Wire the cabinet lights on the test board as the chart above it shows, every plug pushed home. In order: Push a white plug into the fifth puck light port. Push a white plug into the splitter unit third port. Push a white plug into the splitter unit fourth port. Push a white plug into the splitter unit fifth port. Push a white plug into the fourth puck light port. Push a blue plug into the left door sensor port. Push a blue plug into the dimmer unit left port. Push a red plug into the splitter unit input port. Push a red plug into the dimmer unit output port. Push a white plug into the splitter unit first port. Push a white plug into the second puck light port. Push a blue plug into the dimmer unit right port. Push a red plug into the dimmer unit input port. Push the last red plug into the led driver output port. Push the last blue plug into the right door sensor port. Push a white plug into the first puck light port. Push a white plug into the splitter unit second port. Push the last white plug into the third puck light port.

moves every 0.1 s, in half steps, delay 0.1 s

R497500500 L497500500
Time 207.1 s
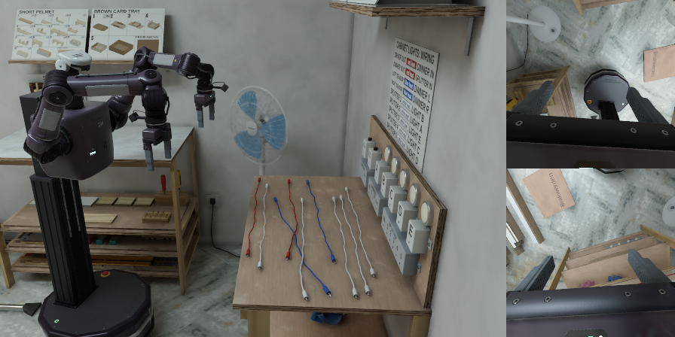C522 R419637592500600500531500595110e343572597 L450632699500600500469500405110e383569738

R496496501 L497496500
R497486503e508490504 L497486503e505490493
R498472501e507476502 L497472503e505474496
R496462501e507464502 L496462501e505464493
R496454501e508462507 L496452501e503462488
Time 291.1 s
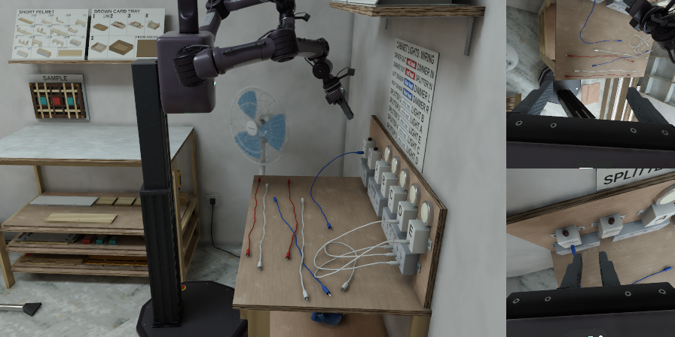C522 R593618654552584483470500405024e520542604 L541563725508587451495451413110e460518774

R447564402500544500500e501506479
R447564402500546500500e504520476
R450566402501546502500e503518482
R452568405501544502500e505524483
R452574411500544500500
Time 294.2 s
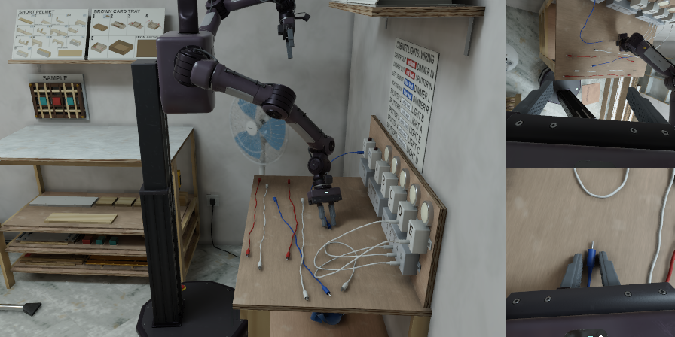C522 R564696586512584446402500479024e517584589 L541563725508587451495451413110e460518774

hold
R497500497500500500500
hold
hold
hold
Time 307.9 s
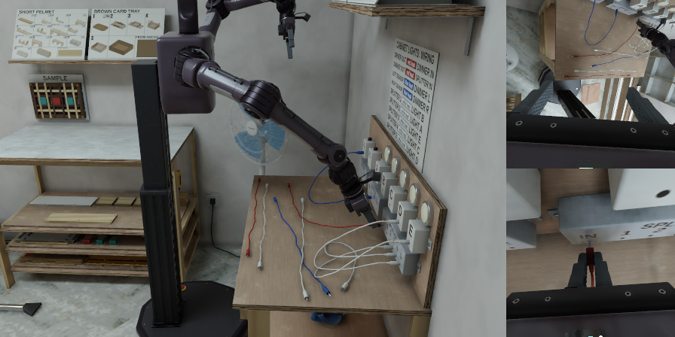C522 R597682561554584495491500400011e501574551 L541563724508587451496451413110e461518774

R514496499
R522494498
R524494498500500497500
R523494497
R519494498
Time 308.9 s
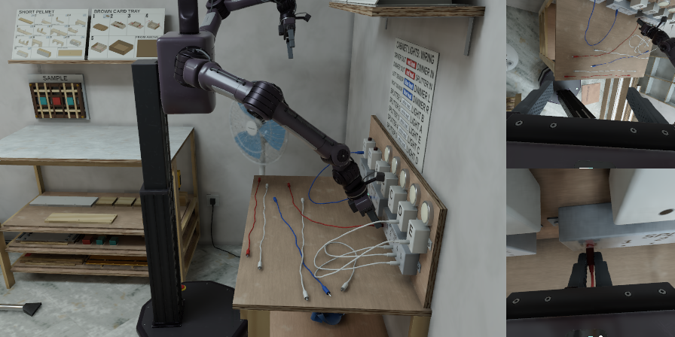C522 R599682561554584495491500400011e503575553 L541563724508587451496451413110e461518774

hold
R496496501499500498510
R496496501499500498509
hold
hold
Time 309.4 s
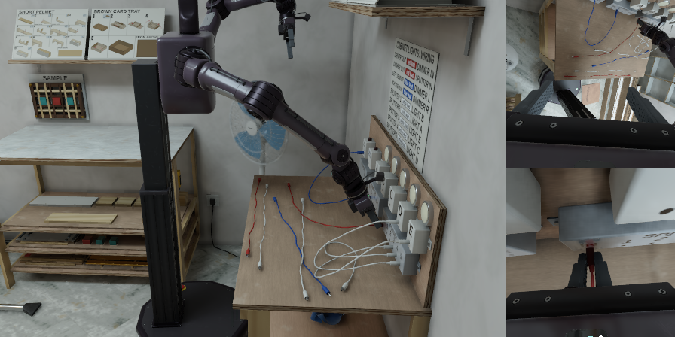C522 R599682561555584495491499400011e503575553 L541563724508587451496451413110e460518774

hold
hold
R496494501
R484478503
R471454503500498500500
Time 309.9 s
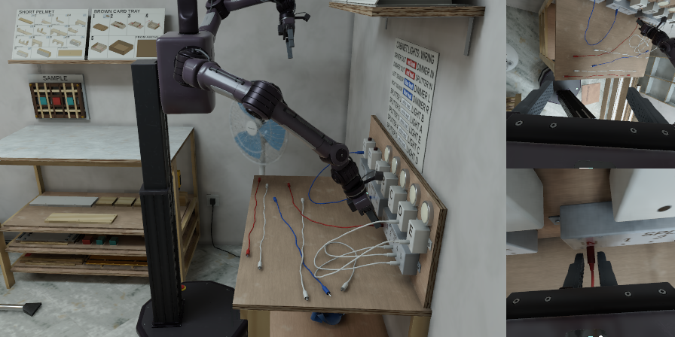C522 R598681561555584495491499400020e502575553 L541563724508587451496451413110e460518774

R465428510500490500500
R465408520501482502500
R471394531501472502500
R474392541500462500500e463450470
R468402562500458500500
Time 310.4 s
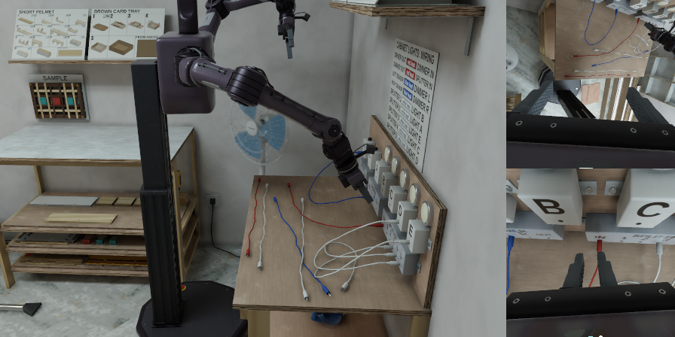C522 R590657566555584504508500400020e492562541 L541563724508587451495451413110e460518774

R458422582500456500500
R449452600501454502500
R444476609501456502500
R441490612500460500500
R442494613500462500500e521492514
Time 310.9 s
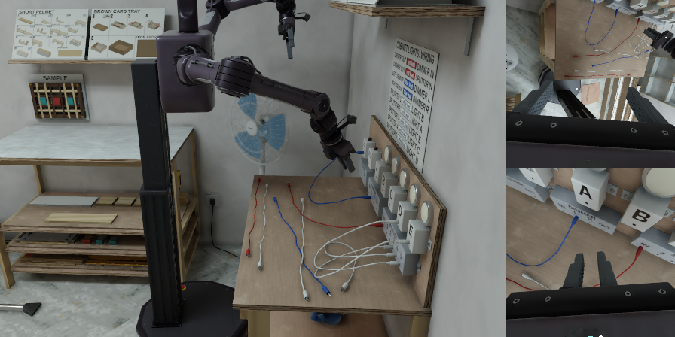C522 R577643592548584526548499412020e484555536 L541563724508587451496451413110e461517775

R439498613500460500500e527490517
R439500613500460500500e534494524
R441504612501462502500
R441508609501462502500
R440522607500460500500
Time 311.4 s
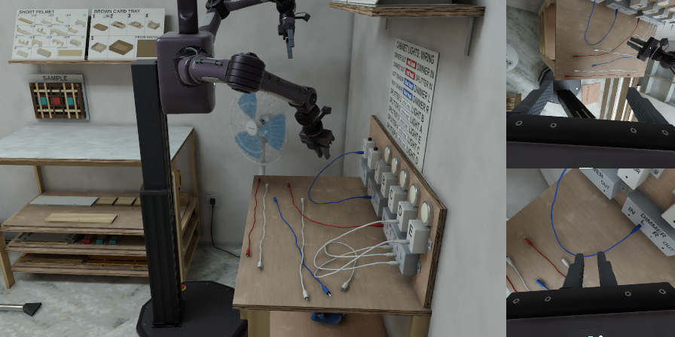C522 R561643623535584542577499436020e491554540 L541563724508587451495451413110e461518774

R443536605500460500500
R445546601500460500500e562516561
R447552597500462500500e561522567
R449558592500462500500e558528569
R450564588502462499500
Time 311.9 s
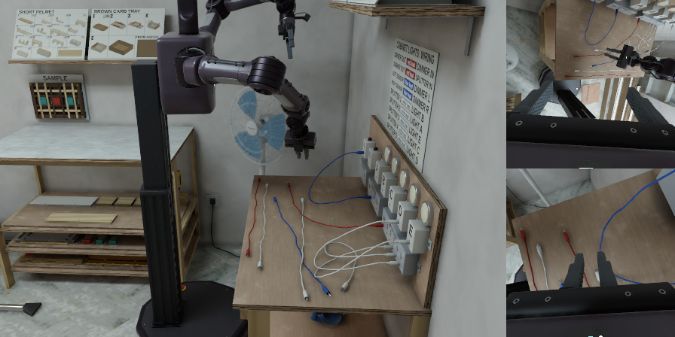C522 R546655652517584551595499469020e506558554 L541563725508587451496451413110e461518774

R455576575500462500500
R462582558501466502500
R478578536501478502500
R491568515502490499500
R497554505
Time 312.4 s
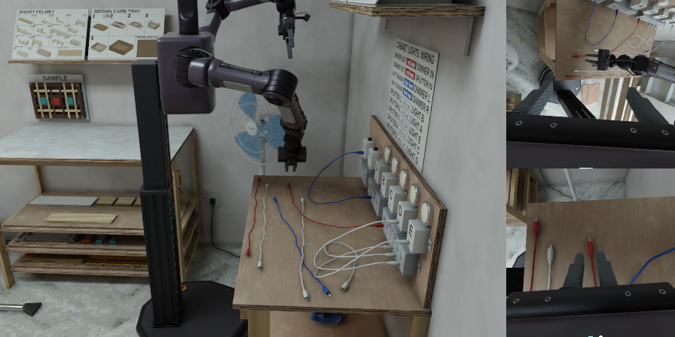C522 R537677669501584554600500498020e516570574 L541563725508587451496451413110e461518774

R497540500
R499520498
hold
hold
hold
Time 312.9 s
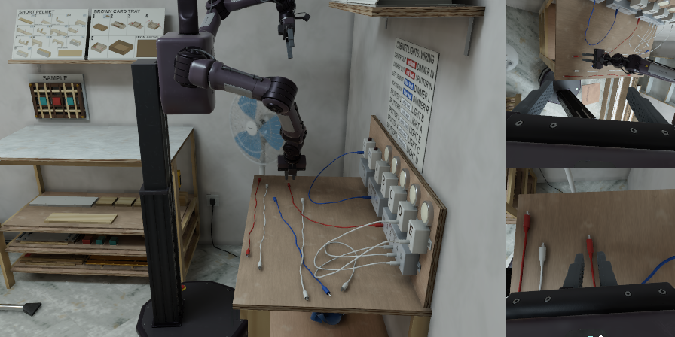C522 R537684669501584555600500498020e517576577 L541563725508587451495451413110e461518774

hold
hold
R499498496
hold
R497498497
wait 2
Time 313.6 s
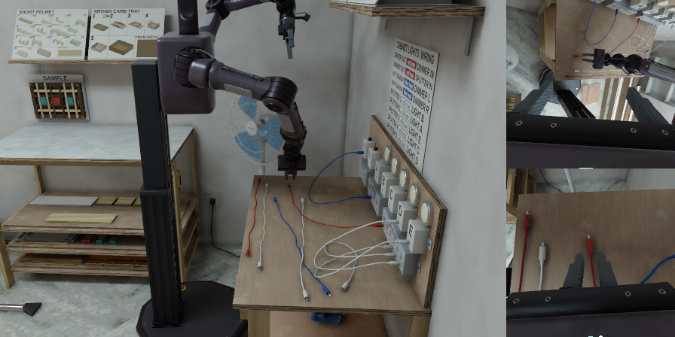C522 R537684669501584555600500498020e517576577 L541563725508587451496451413110e461518774

R499520511500498500500
R499542524500496500500
R497544528
R498536522
R498526517
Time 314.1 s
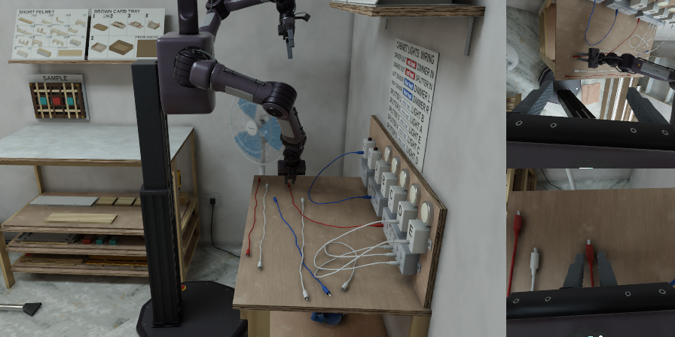C522 R537692674500584554600500500020e517581583 L541563725508587451496451413110e461518774

R498518510
R498508504
R497502500
hold
hold
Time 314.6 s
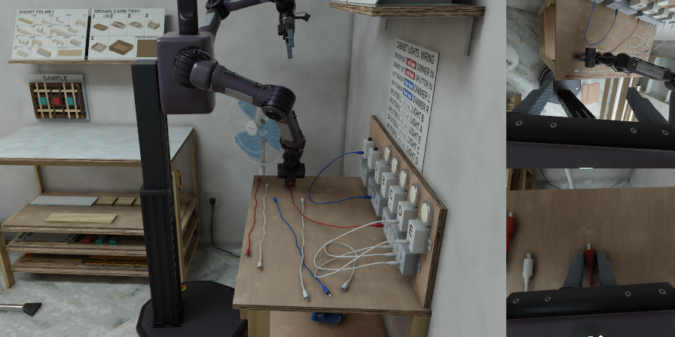C522 R537696676500584555600500500020e517585587 L541563725508587451495451413110e461518774

R497500500500500500481
hold
hold
hold
hold
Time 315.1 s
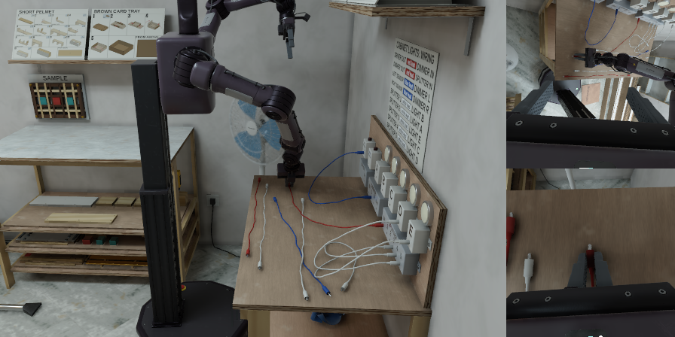C522 R537696677500584554600500500011e517585587 L541563725508587451496451413110e461518774

hold
R500496497
R499476493
R499450486
R501424479500506500500
R504406473500516500500e501438453
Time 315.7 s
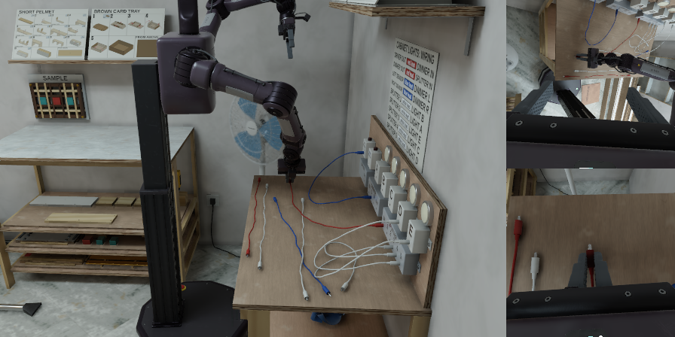C522 R537688675501584554600500499011e517581584 L541563725508587451496451413110e461518774

R515396468500530500500
R523392461500540500500
R531398449500544500500
R541408436500546500500
R548420423500546500500
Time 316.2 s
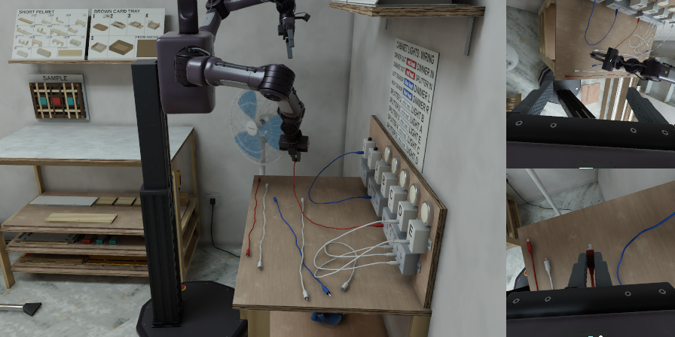C522 R544660664519584551594499466011e514565567 L541563725508587451495451413110e461518774

R554430413500546500500
R557444408500546500500e465472453
R562456404500546500500e466478461
R562472399500548500500e472486468
R566488396500548500500
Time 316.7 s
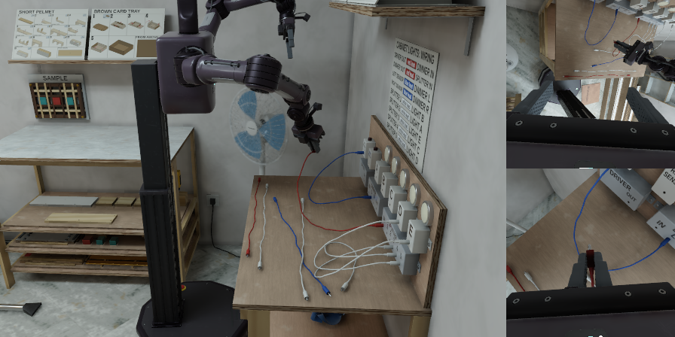C522 R561644639540584538570500428011e503556551 L541563725508587451496451413110e461518774

R564508398500546500500
R563524396500546500500
R561538400499546498500
R559548404499546498500
R554556408500546500500e517524515
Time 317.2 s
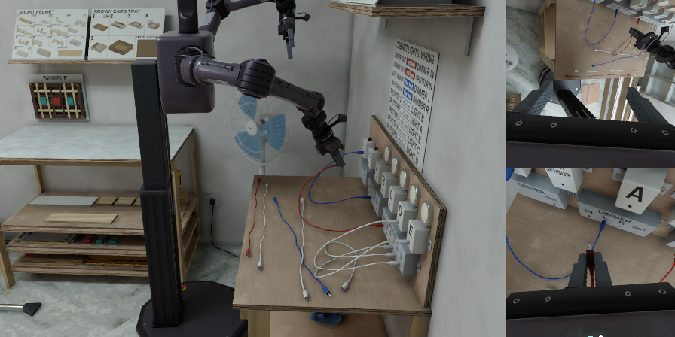C522 R579650611552584517531500405011e498558546 L541563724508587451496451413110e461518774

R551562413500546500500e523528522
R543576432499542498500e532540536
R534586453499536498500e535546544
R524580473499522498500
R518564491
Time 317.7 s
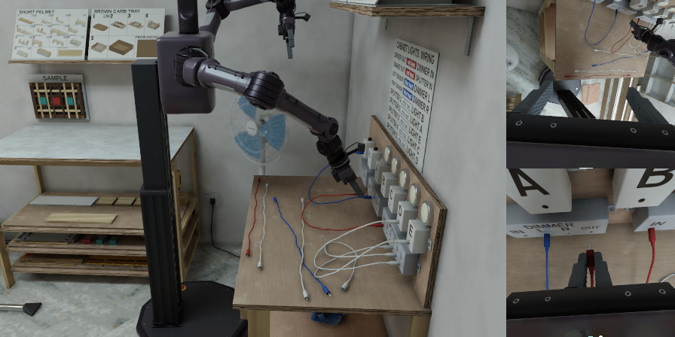C522 R592671591554584496493500400011e504568553 L541563724508587451496451413110e461518774

R514548499
R510536502
R504518502
hold
R497498500
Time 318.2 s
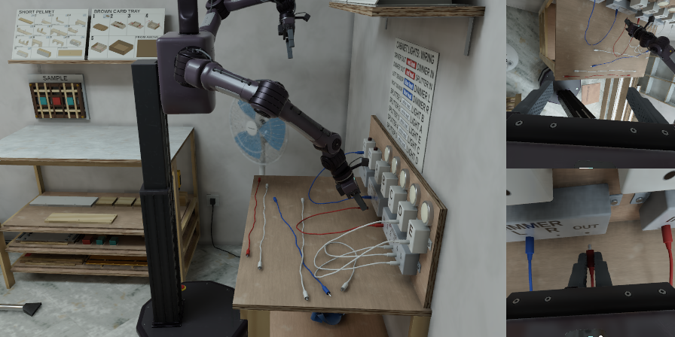C522 R595681591555584495491499400011e508575559 L541563725508587451495451413110e460518774

hold
hold
hold
R497500500
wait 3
R511498501
R527500502
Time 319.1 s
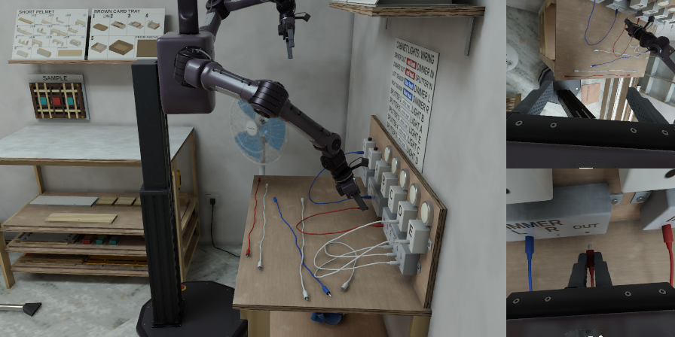C522 R595681591555584495492499400011e508576560 L541563725508587451496451413110e460518774

R524500501
R516498500
R513496497
R514494499
R519494498
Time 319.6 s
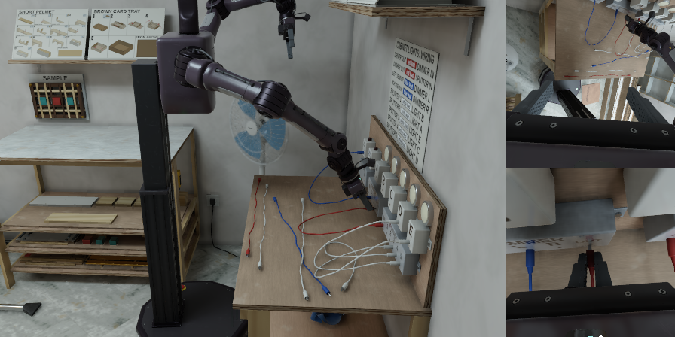C522 R601682591554584495492499400011e510577564 L541563725508587451495451413110e461518774

R524492498
R523492497
R519494498
R503494500
R494494499
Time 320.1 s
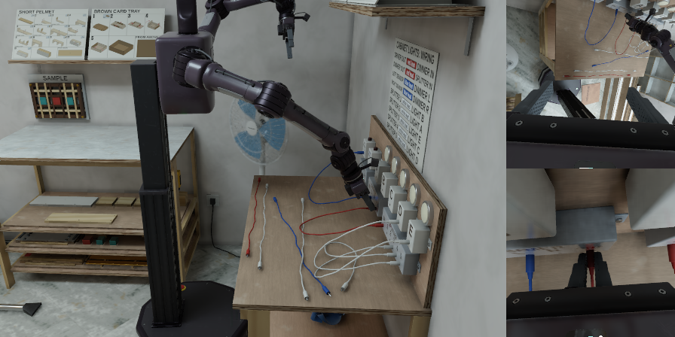C522 R602682591553585495492499400011e511578566 L541563725508587451495451413110e461518774

R493494501
hold
hold
R496494501502500499510
R496494501502500499509
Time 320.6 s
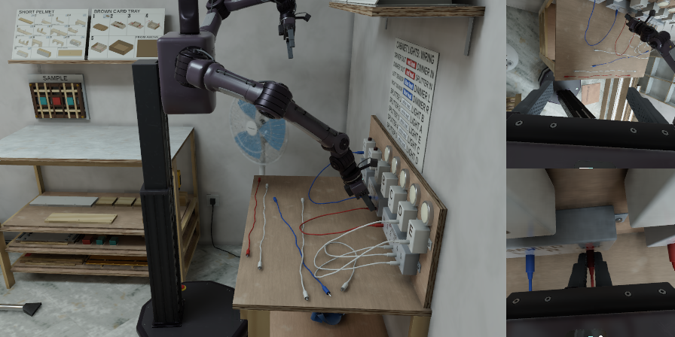C522 R602682591554584495492499400011e511577565 L541563724508587451496451413110e460518774

hold
hold
hold
hold
R489488499
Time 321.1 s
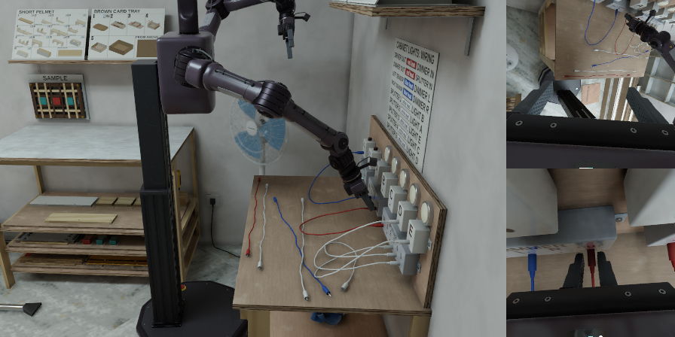C522 R602681591555584495491500400020e510577564 L541563725508587451495451413110e460518774

R476466502
R464440493500506500500
R458418480500514500500e478452456
R454404462500524500500e472452456
R449402443500532500500e464454452
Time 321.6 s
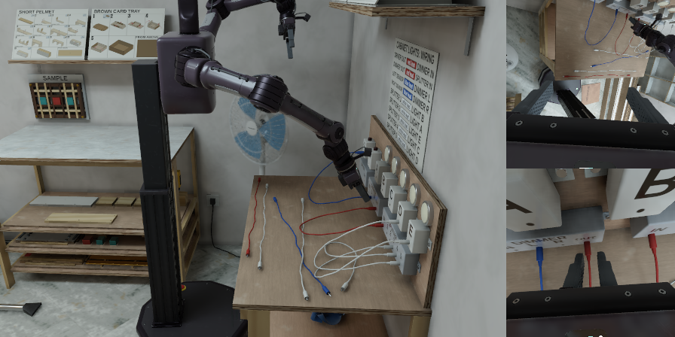C522 R595669589554584493486500401020e506569555 L541563725508587451496451413110e460518774

R445410428500536500500
R442418421500538500500
R436434413500540503500
R428454404500540503500
R423474398500540500500
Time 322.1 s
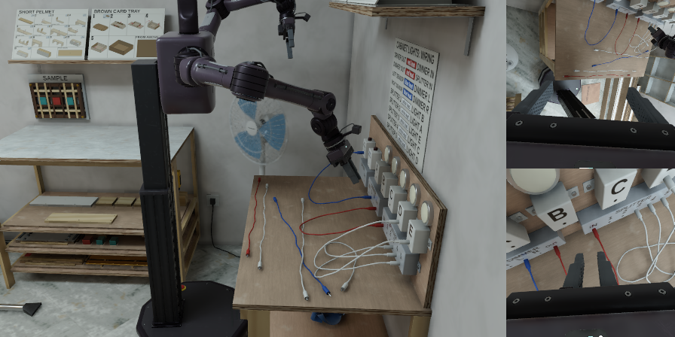C522 R580646570549584475454500411020e492560541 L541563724508587451496451413110e461518774

R422488393500540500500
R421496392498538501500
R421500394498538501500
R420506397500538500500
R420512397500538500500
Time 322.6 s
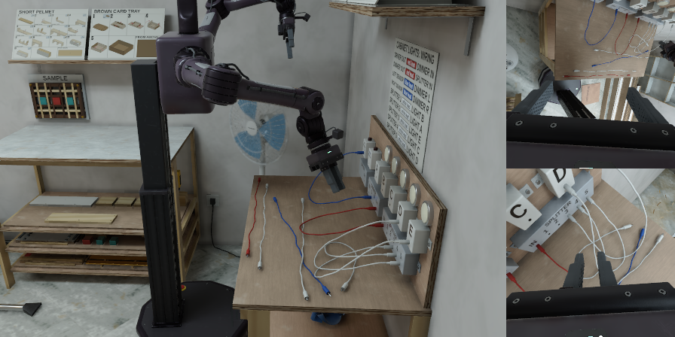C522 R559642541537584459425500434020e473560531 L541563724508587451495451413110e461518774

R423524400500538500500
R425538404500538500500
R429554408498538501500
R434566417498538501500
R445580431500536500500
